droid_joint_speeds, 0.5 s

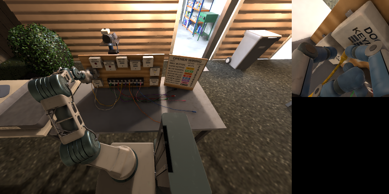R joints 13 48 34 85 18 14 102, 426 -632 189, 6 -75 -66, -100 -8 0, 23, tips 0 -21 158, 25 0 158, 0 21 157, 24 0 99. Torso joints 577. Base. Head -90 48. Camera -60 84 727, 0 -67 -74, -100 0 0

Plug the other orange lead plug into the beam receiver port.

[-0.07, 0.05, -0.13, 0.11, 0.02, 0.02, 0.01, 0.86, 0.000, 0.000, 0.000, 0.000, 0.000, 0.000, 0.000, 0.000, 0.000, 0.000, 0.000, 0.000, 0.000, 0.000, 0.000, 0.000, 0.00, 0.00]
